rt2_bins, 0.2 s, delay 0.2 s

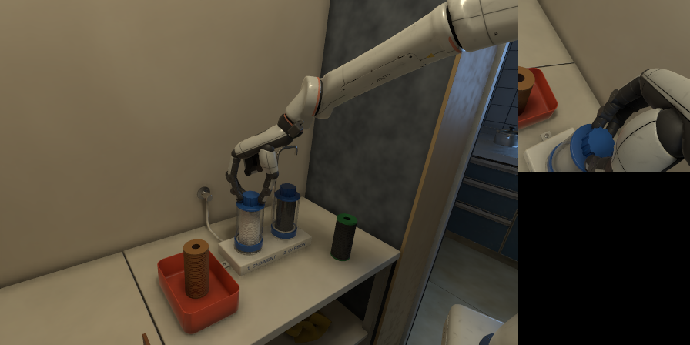R 659 -68 996, -1 2 -100, 97 25 -1, 35, tips 21 38 176, 34 94 178, 10 94 177, -15 61 79, -31 60 72. Base. Camera 271 488 1326, 51 -78 -37, -82 -57 6

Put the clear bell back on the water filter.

0 127 128 128 127 128 100 217 129 128 128 128 129 129 128 128 128 128 128 128 128 128 128 128 128 128
